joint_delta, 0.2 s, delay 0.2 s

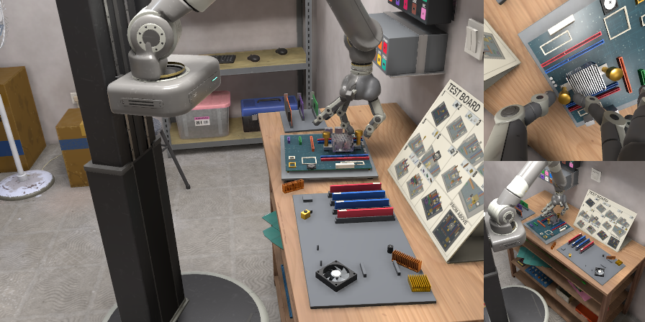R joints -19 48 17 101 -33 40 -127, 526 301 93, 0 0 -100, -97 24 0, 30, tips 0 -27 176, 30 125 157, 0 26 178, -30 121 160. Torso joints 879. Base. Camera 713 -1104 717, -33 83 -46, 94 34 -7

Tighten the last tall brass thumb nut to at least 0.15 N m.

R497502497495501508505495t500504500i500500500m500495500r500504496 B500500500
